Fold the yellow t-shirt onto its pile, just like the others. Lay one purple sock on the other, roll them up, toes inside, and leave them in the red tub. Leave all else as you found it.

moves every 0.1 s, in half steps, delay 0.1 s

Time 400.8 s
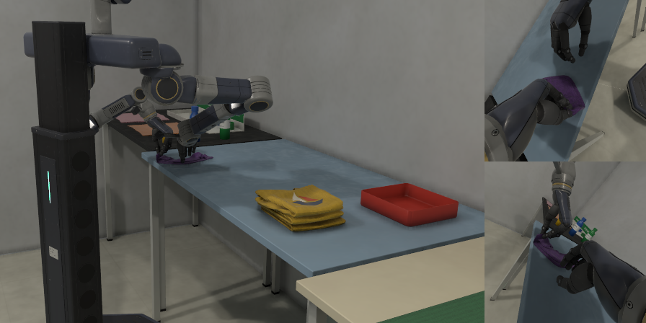C515 R445632757493591542487458590020t515529624i521564625m504565625r487565622l472567609e512560677 L421633784488599502402488516000t515460625i521449626m502453626r487453622l472451610e343614755

L517504495506500529500
L515506496506502528500
L515508496505500526500
L515510496505500526500
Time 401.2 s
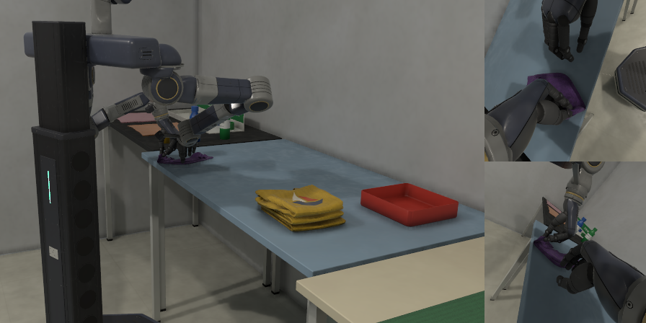C515 R445632757493591542487458590020t515529624i521564625m504565625r487565622l472567609e512560677 L424634783466594505407466515000t515460625i521449626m502453626r487453622l472451610e350607766

L513512496505500526500
L508506498502500516500
L501500498
hold
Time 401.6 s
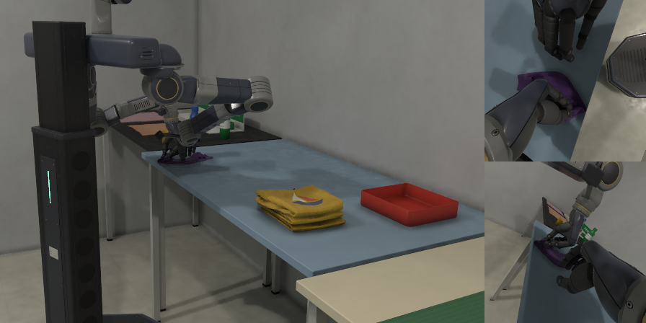C515 R445632757493591542487458590020t515529624i521564625m504565625r487565622l472567609e512560677 L426636783450586508415449514000t515460625i521449626m502453626r487453622l472451610e359603772

hold
L498500499499500490500
L495500497497500480500
L493498498496500478500
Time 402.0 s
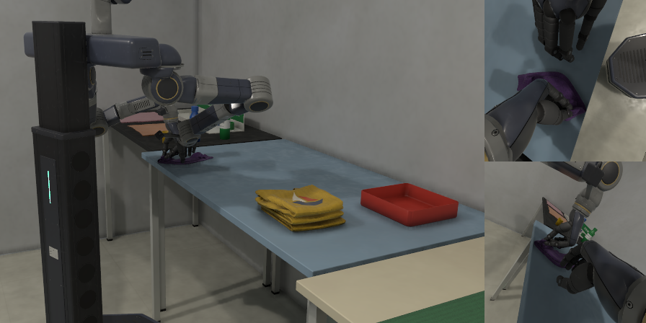C515 R445632757493591542487458590020t515529624i521564625m504565625r487565622l472567609e512560677 L426637783453588507413452514000t515460625i521449626m502453626r487453622l472451610e357603771

L494498500498500478500
L496500499498500478500
L496500499496500478500
L496500499496500478500
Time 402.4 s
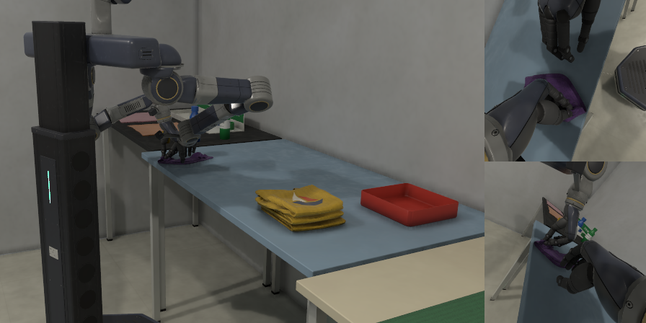C515 R445632757493591542487458590020t515529624i521564625m504565625r487565622l472567609e512560677 L426637783469595505406468515000t515460625i521449626m502453626r487453622l472451610e351609765

L496500499496500478500e475518470
L494500500496500478500
L494500500496500478500
L494500500498500478500
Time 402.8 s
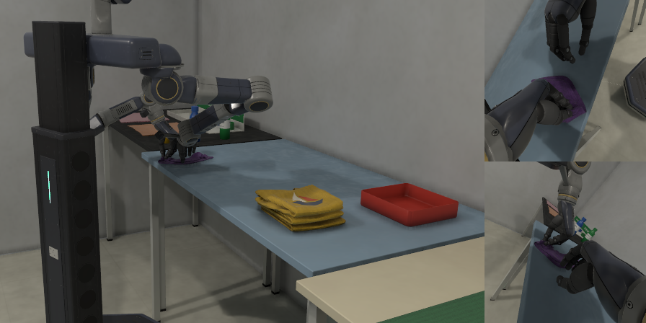C515 R445632757493591542487458590020t515529624i521564625m504565625r487565622l472567609e512560677 L425637783485599502402485516000t515460625i521449626m502453626r487453622l472451610e345613757

L494500500498500478500
hold
L499500498499500496500
hold
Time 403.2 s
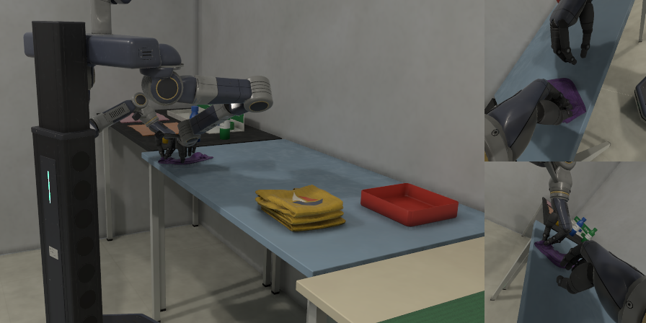C515 R445632757493591542487458590020t515529624i521564625m504565625r487565622l472567609e512560677 L425637783500600500401500516000t515460625i521449626m502453626r487453622l472451610e343617750

hold
hold
hold
L497500497
L497502497
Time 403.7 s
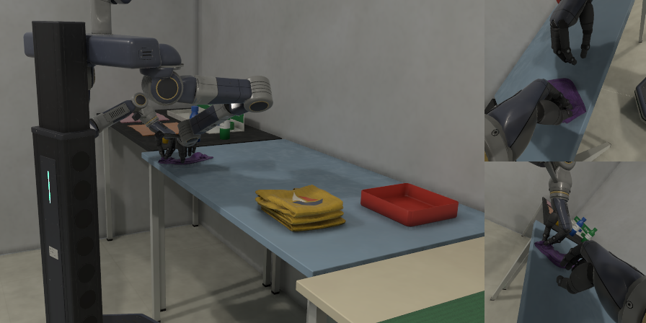C515 R445632757493591542487458590020t515529624i521564625m504565625r487565622l472567609e512560677 L425637783500600500401500516000t515460625i521449626m502453626r487453622l472451610e343617749

hold
hold
L499500498496500487500
L498498499494500472500
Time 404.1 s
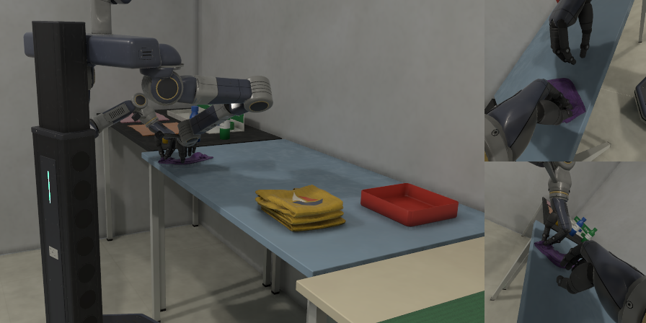C515 R445632757493591542487458590020t515529624i521564625m504565625r487565622l472567609e512560677 L425637783501600500401501516000t515460625i521449626m502453626r487453622l472451610e343617749

L498496499495500468500
L499496498496500470500
L499498498496500472500
L500498500497500476500
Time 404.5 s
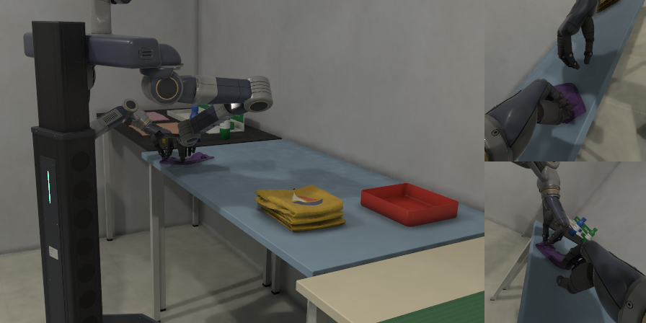C515 R445632757493591542487458590020t515529624i521564625m504565625r487565622l472567609e512560677 L425637783524597496404525516000t515460625i521449626m502453626r487453622l472451610e344622739

L498498499496500478500
L496498499497500480500
hold
L499498498499500496500
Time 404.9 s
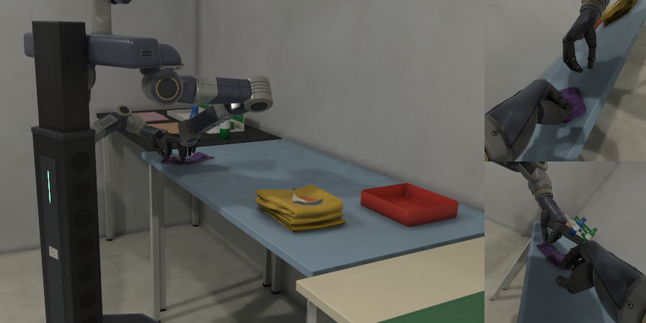C515 R445632757493591542487458590020t515529624i521564625m504565625r487565622l472567609e512560677 L425636783539592494409540515000t515460625i521449626m502453626r487453622l472451610e346624731

hold
hold
L501502498t503469485i498518492m503508495
L503502497t502478490i498512495m502503497r500497500l500496500
Lt501494497i500500499m501494499r500490501l499491500
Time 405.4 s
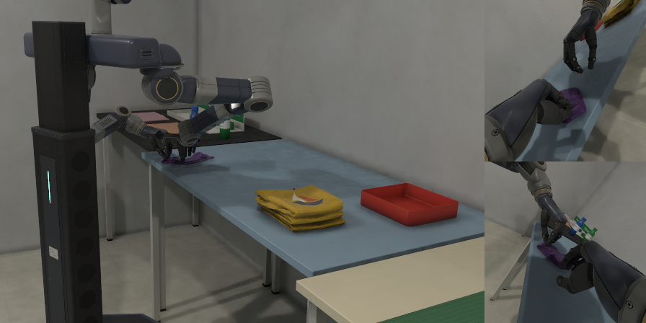C515 R445632757493591542487458590020t515529624i521564625m504565625r487565622l472567609e512560677 L426636783540591493410541515000t515460625i521448626m503452626r487453622l472451610e346624731

Lt500507499i501493499m500488499r499484502l500487500
Lt500509499i501489500r500488500
Lt500510500i500490499m501490500
L496498499t500505500i500495500m500496500l501497500
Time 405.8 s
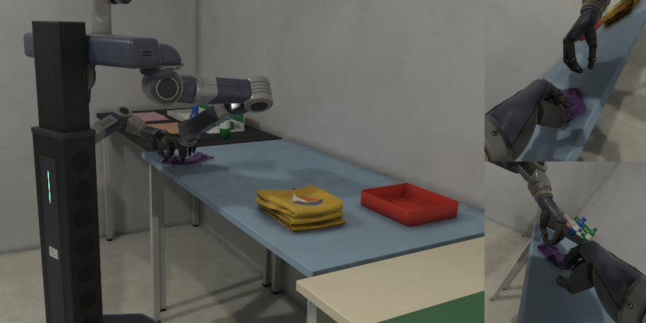C515 R445632757493591542487458590020t515529624i521564625m504565625r487565622l472567609e512560677 L426637783540591493410541515006t515464624i521442625m504442625r487439623l472439610e346624731

L491498498i499500500m500499500
L489500499t500499500i500502500
L490500501
hold
